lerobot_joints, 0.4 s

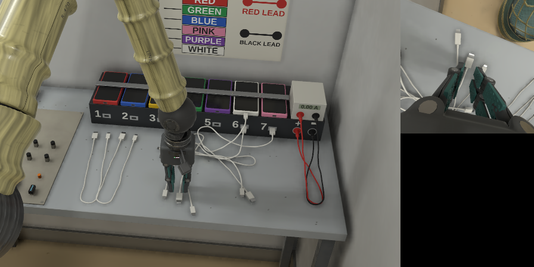R joints 126 -6 -14 121 83 -17 76, 613 -298 45, 8 2 -100, -34 94 -1, 23. Torso joints 724. Base. Camera -232 -666 974, 72 27 -64, 37 -93 3
{"j1.pos": 126.4, "j2.pos": -6.2, "j3.pos": -14.3, "j4.pos": 120.7, "j5.pos": 82.5, "j6.pos": -16.5, "j7.pos": 75.6, "grip.pos": 20, "t1.pos": 724.4, "forward.pos": 0.0, "left.pos": 0.0, "turn_left.pos": 0.0}

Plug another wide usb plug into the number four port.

{"j1.pos": 125.0, "j2.pos": -0.3, "j3.pos": -10.8, "j4.pos": 120.9, "j5.pos": 99.9, "j6.pos": -11.8, "j7.pos": 55.4, "grip.pos": 20, "t1.pos": 724.4, "forward.pos": 0.0, "left.pos": 0.0, "turn_left.pos": 0.0}
